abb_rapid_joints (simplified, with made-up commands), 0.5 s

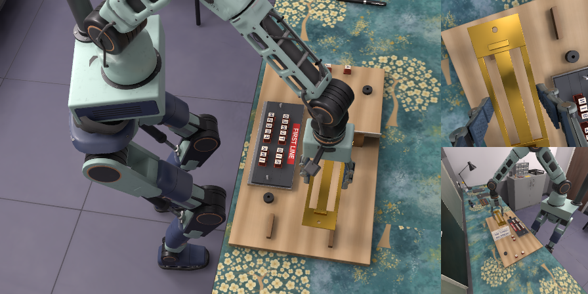R joints 36 39 0 94 1 47 -110, 461 -315 116, 1 0 -100, -96 28 -1, 71. Torso joints 324. Camera 319 -952 1270, -6 54 -84, 99 -5 -11
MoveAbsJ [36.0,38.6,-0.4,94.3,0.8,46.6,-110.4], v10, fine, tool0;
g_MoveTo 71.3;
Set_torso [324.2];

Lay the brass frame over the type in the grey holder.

MoveAbsJ [31.7,23.3,0.7,115.3,0.1,41.0,-105.8], v300, fine, tool0;
g_MoveTo 60.2;
